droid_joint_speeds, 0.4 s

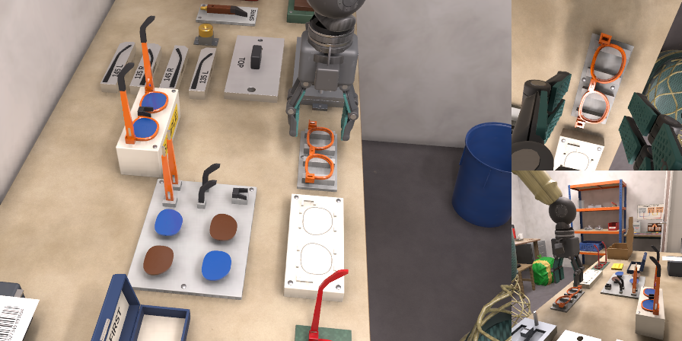R joints 149 -4 23 114 -14 -36 116, 631 -2 87, 0 0 -100, -99 -13 0, 68. Torso joints 513. Camera 566 748 684, 16 -71 -69, -97 -24 2

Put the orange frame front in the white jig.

[-0.02, -0.01, -0.01, -0.01, 0.01, 0.00, 0.00, 0.42, 0.000]
